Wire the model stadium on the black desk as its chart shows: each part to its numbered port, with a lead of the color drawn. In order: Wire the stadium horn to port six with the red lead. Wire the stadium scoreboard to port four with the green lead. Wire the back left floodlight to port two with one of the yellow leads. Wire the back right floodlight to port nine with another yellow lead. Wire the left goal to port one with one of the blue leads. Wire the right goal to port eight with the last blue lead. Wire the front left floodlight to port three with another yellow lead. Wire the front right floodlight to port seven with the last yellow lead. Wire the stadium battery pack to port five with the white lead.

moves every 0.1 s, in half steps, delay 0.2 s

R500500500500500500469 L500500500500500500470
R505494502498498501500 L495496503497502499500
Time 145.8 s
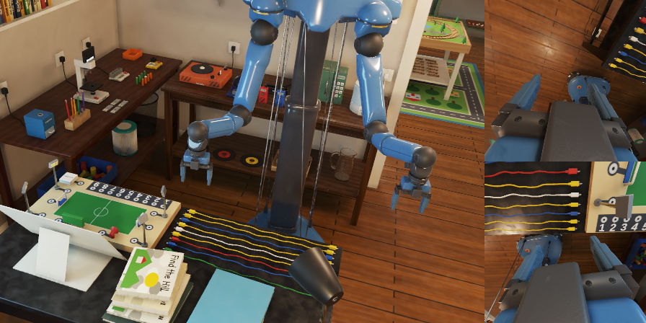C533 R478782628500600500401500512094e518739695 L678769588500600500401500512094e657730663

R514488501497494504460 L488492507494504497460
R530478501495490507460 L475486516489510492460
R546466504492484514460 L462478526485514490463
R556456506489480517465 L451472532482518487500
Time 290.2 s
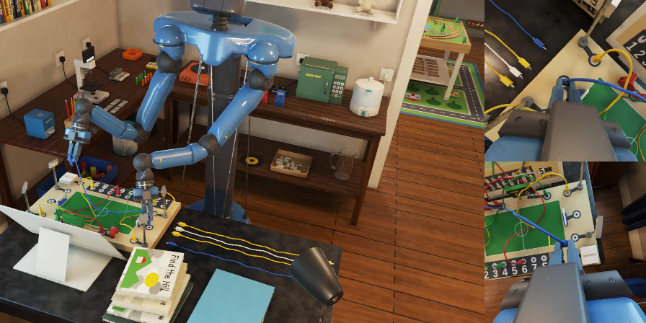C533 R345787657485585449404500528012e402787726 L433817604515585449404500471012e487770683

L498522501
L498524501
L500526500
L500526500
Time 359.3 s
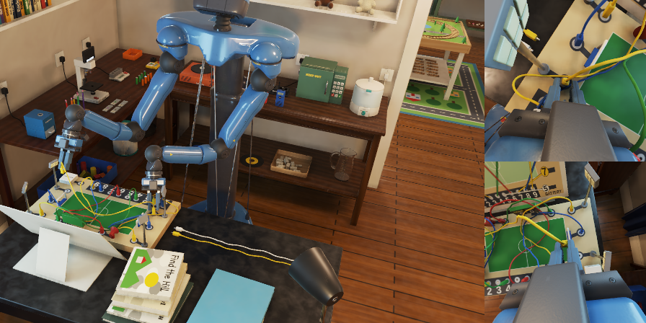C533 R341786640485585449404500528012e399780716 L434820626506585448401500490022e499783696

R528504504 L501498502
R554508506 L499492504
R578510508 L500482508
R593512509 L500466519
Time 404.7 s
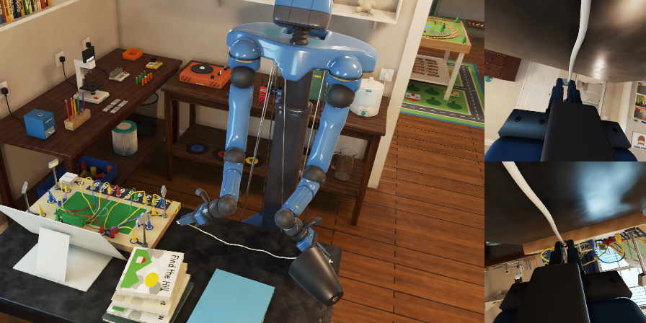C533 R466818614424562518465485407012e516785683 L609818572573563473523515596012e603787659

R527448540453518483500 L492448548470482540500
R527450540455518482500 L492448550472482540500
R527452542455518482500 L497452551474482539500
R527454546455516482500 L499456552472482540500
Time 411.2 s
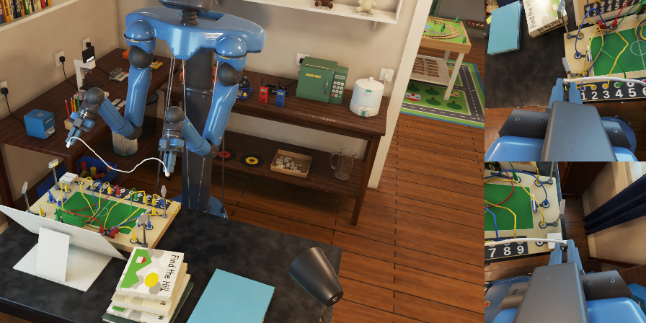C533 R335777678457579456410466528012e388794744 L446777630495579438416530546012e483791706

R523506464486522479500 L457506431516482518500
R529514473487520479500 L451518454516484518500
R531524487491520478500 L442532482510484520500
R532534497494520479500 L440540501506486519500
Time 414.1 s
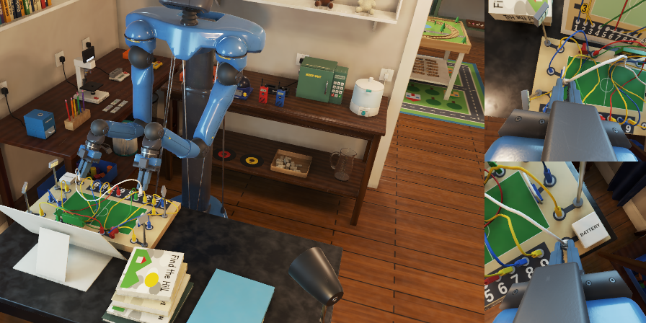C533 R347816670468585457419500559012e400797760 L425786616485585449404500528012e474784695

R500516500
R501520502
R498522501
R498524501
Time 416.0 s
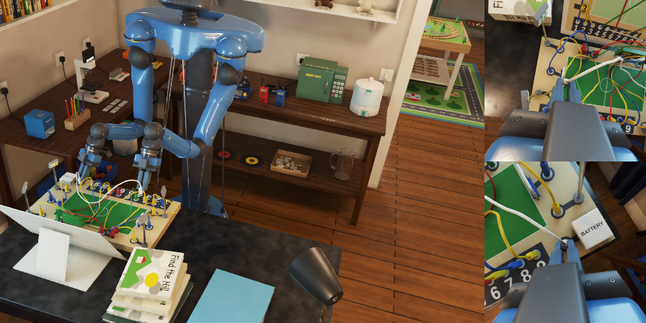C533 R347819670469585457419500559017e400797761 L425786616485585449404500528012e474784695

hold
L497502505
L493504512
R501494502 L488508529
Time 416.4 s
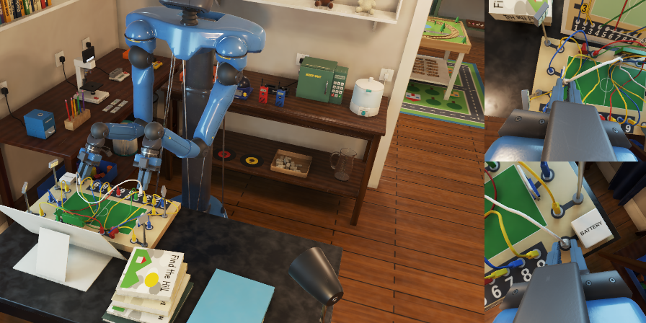C533 R347819670469585457419500559022e400797761 L425786616485585449404500528012e474784696

R504486507 L480514546
R508472512 L473518558
R514456519 L469520565
R517444522500500500509 L468520568
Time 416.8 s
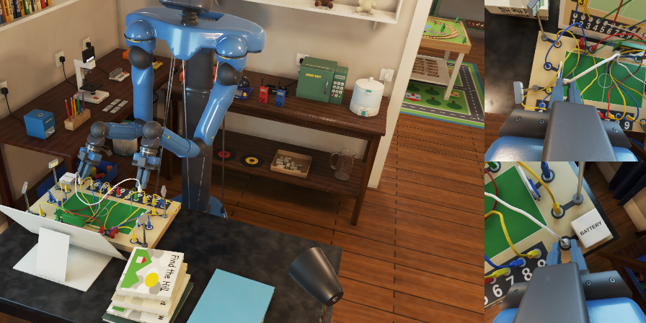C533 R348817671469585457419500559022e400797762 L422789623485585449404500528012e475787702

R517442522500498500500 L469522570
R514446521500492500513 L468522568
R511452517500484500500 L468524568
R508458514500476500500 L468528562502502499500
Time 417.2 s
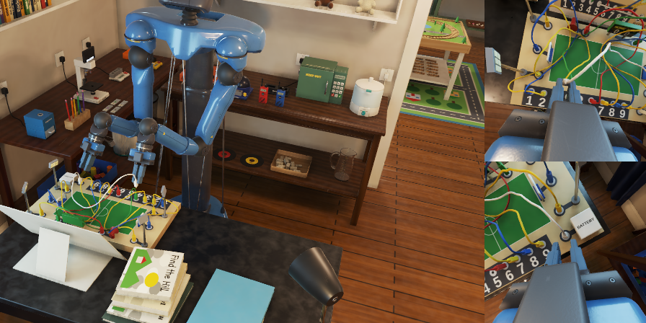C533 R351805675469585457418500558022e400797761 L414794638485585449404500528012e475789710

R507462510500474500500 L468536547
R507464510500474500500 L469548528
R507466510500474500500 L470556511
R505472509500476500500 L475554501
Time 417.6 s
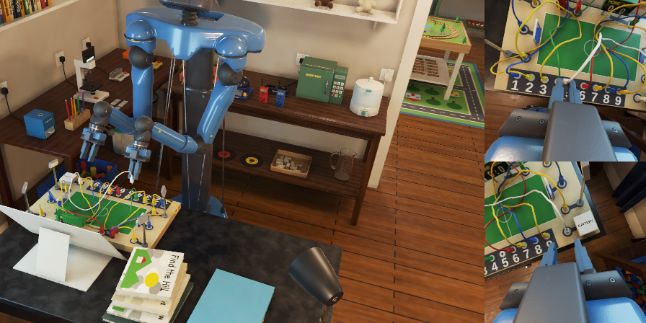C533 R353796679477584452410500543035e399797759 L407801650485585450404500528012e476791715

R504480505500484500500 L485544498
R503490503500492500500 L492532500
R501496502 L496520501
R500498500 L500510500
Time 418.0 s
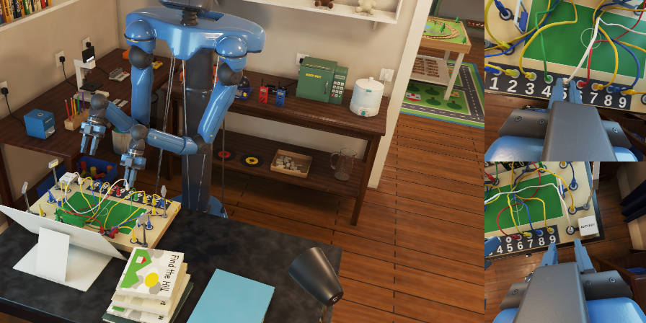C533 R354791680485584449404500529035e397797757 L403812651485585450404500528012e476791717

hold
hold
hold
hold
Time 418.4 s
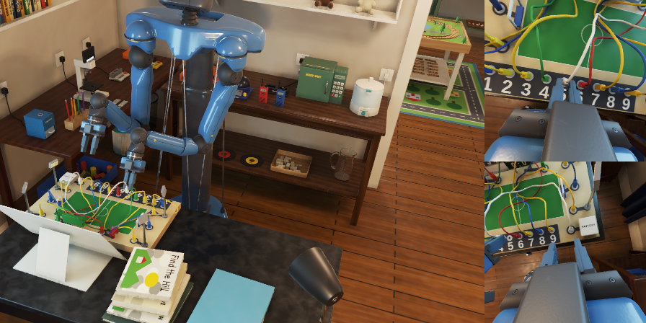C533 R354790680485584449404500528035e397797757 L403814651485585450404500529012e477792717

hold
L500504500
L500510500
L500514500
L498514499
L498514499
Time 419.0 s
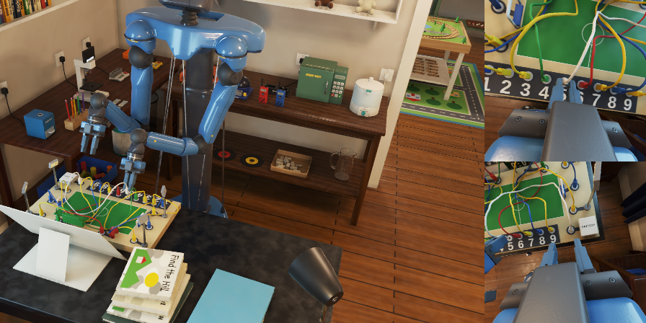C533 R354790680485584449404500528035e397797757 L403816651485585450404500529012e477792717

L500516500
L501518502
L500522500
L498524501502500499500
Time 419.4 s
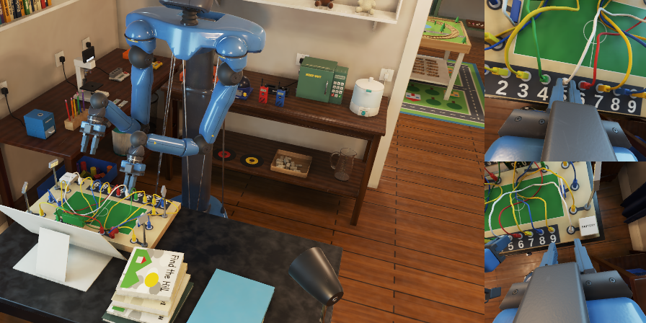C533 R354790680485584449404500528035e397797757 L403818650485585449404500528012e478792717

L500526500
hold
L500518500
hold
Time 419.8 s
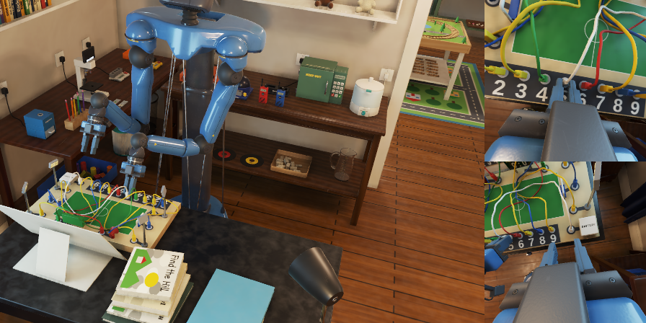C533 R355790681485584449404500528035e397797757 L402820650485584448404500528012e479792718

hold
L498512501
L498506501
L498502501
L498496501
hold
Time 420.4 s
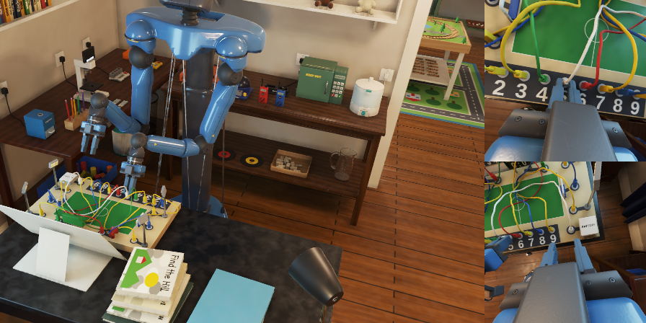C533 R354790680485584449404500528035e397797757 L402820650485585449404500528012e478792718

hold
L498496501501500502510
hold
hold
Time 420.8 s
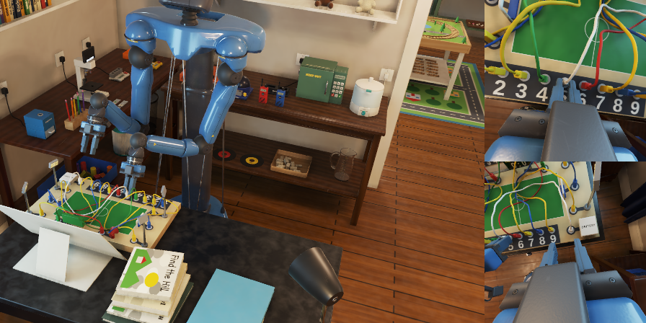C533 R354790680485584449404500528035e396797757 L402820650486585450404500528012e478792717

L498496501498500501500
L501498502
L504492505
L505484509
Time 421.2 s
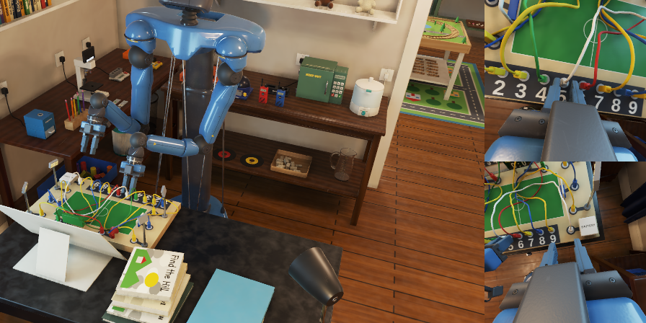C533 R354790680485584449404500528035e396797757 L402819650485585449404500528022e478792717

L505470515
L506458521500500500507
L513450523
L520444525500500500513
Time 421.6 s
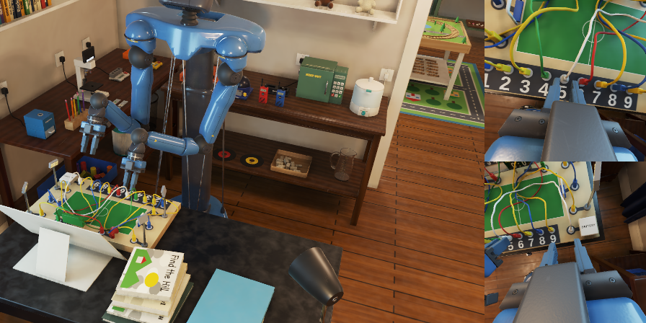C533 R354790680485584449404500528035e397797757 L403813654485585449404500528022e478792718

L528440525
L537440525498500501500
L540442522
L539446520499500502500
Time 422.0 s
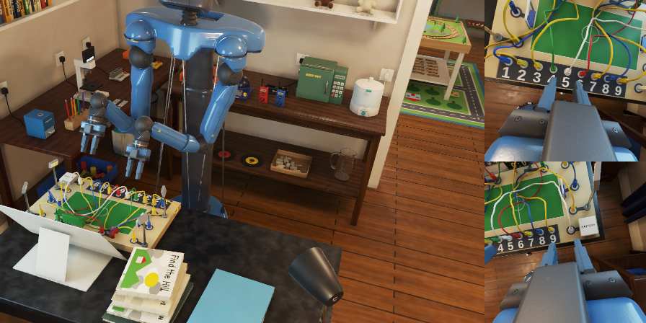C533 R354790680485584449404500528035e397797757 L409800659484584449404499528035e479793720

L529460512499500502500
L519476507498500501500
L509488503
hold
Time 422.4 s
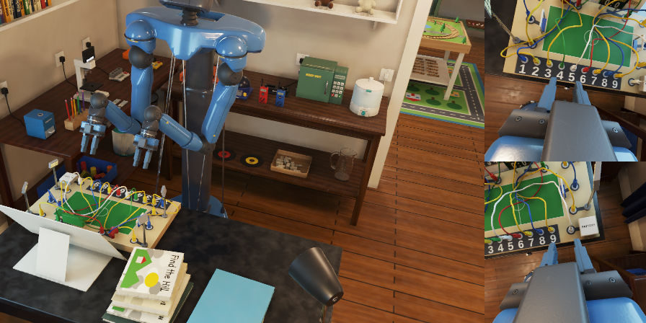C533 R354790680485584449404500528035e397797757 L416791662483583448404498529035e481793720

hold
hold
B496499500
B484499500
B469500500
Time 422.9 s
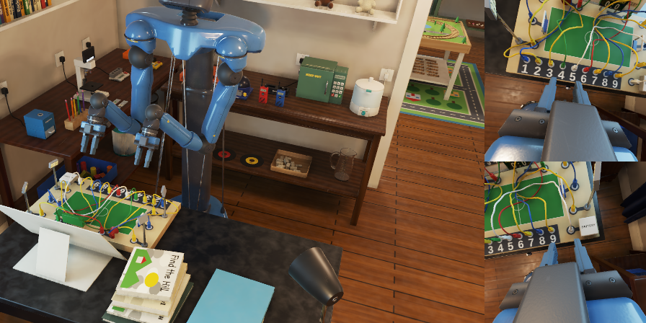C533 R354790680485584449404500528035e397797757 L416790663483583448404498529035e481793721

B456501500
B449500500
B448500500
B456500499
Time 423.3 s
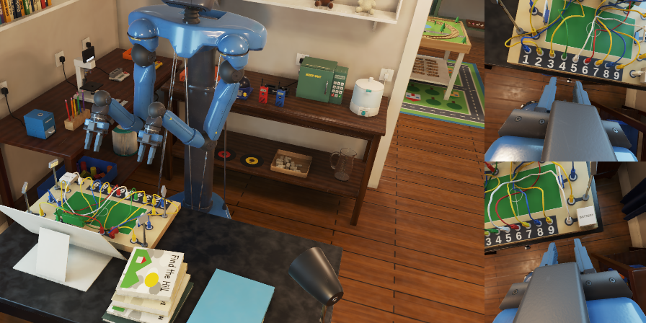C533 R358791694485585449404500528035e401797774 L420791676483584448404498528035e485793737

B469500499
B485500500
hold
L500504492
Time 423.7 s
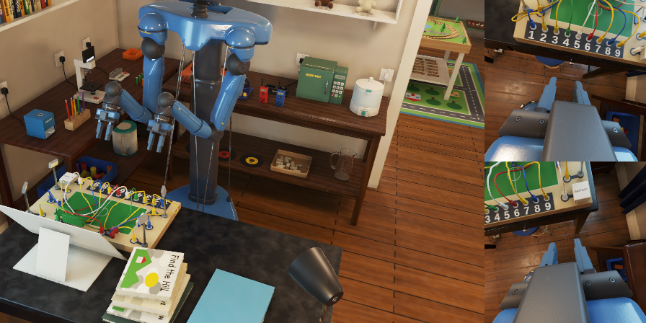C533 R363790713485584448404500529035e406797788 L425790695483583447404498529035e490793751

hold
hold
hold
hold
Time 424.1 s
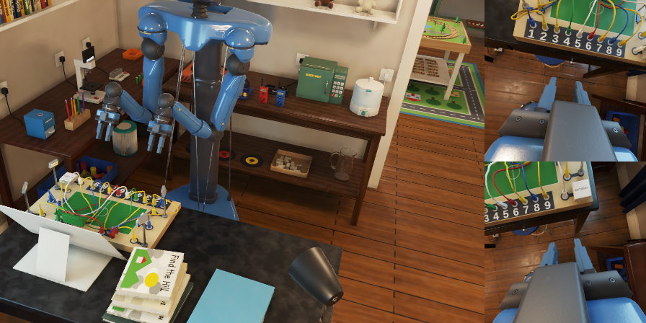C533 R363791711485585449404500529035e406797787 L425791693483584448404498529035e490793751

hold
hold
hold
hold
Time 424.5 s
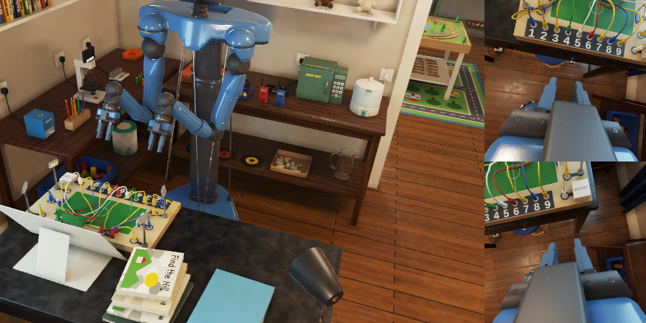C533 R363790711485584449404500529035e406797788 L425790693483583448404498529035e490793751

hold
hold
hold
hold
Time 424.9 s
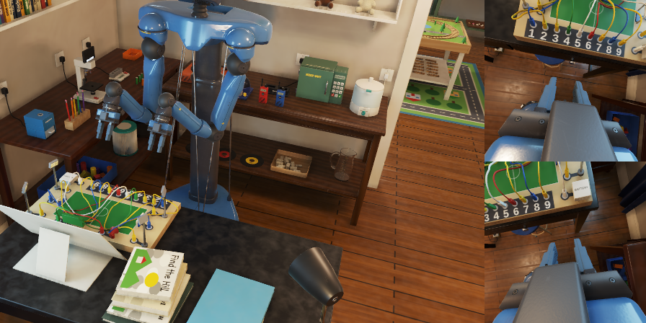C533 R363790711485584449404500529035e406797788 L425790693483583448404498529035e490793751

hold
hold
hold
hold
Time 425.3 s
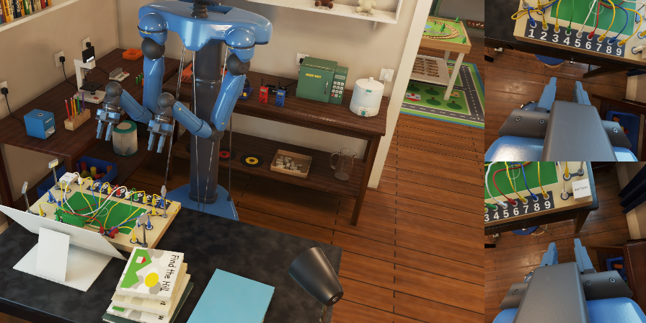C533 R363790711485584449404500529035e406797788 L425790693483583448404498529035e490793751

hold
hold
hold
hold
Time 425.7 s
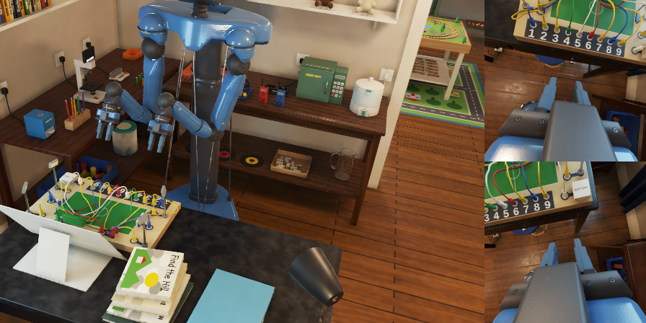C533 R363790711485584449404500529035e406797788 L425790693483583448404498529035e490793751

done
